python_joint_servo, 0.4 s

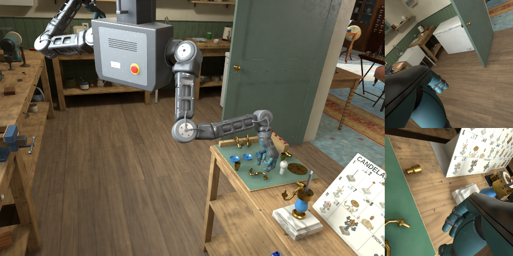R joints -33 9 59 114 9 -95 52, 74 -640 130, -11 27 -96, -27 -93 -23, 21, tips 15 29 125, 24 65 125, 6 65 125, -10 40 66. L joints -35 69 84 123 90 -102 13, 325 501 572, 0 0 -100, -100 0 0, 96, tips 15 12 123, 21 -106 124, 4 -106 125, -13 -107 122. Torso joints 562. Base. Camera -1062 -793 861, 81 37 -46, 44 -89 6
right.servo_j([-0.582, 0.163, 1.037, 1.990, 0.148, -1.665, 0.901])
right.gripper.move(0.021)
right.move_thumb(0.015, 0.029, 0.125)
right.move_index(0.024, 0.065, 0.125)
right.move_middle(0.006, 0.065, 0.125)
right.move_ring(-0.010, 0.040, 0.066)
left.servo_j([-0.617, 1.205, 1.463, 2.155, 1.578, -1.783, 0.223])
left.gripper.move(0.096)
left.move_thumb(0.015, 0.012, 0.123)
left.move_index(0.021, -0.106, 0.124)
left.move_middle(0.004, -0.106, 0.125)
left.move_ring(-0.013, -0.107, 0.122)
torso.move(0.562)
base.move(0.000, 0.000, 0.000)

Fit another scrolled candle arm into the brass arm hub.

right.servo_j([-0.618, 0.203, 0.670, 1.998, -0.112, -1.610, 1.507])
right.gripper.move(0.022)
right.move_thumb(0.015, 0.028, 0.125)
right.move_middle(0.006, 0.065, 0.126)
left.servo_j([-0.616, 1.205, 1.464, 2.154, 1.579, -1.783, 0.224])
